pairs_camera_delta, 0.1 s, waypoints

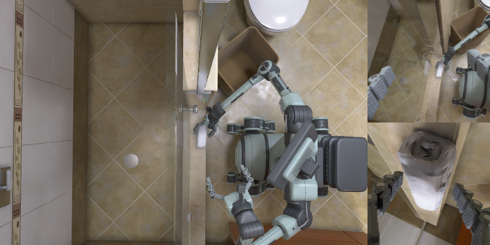R 114 67 2044, -33 57 75, 94 23 25, 85. L 148 182 1216, -24 -61 76, 94 -34 2, 116. Camera 2293, -3 -1 -100

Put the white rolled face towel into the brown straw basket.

R: position x=+0 y=+1 z=+3 rotation rx=+0.5 ry=+0.0 rz=-0.5 | L: position x=+0 y=+0 z=+0 rotation rx=+0.4 ry=+0.3 rz=+0.4
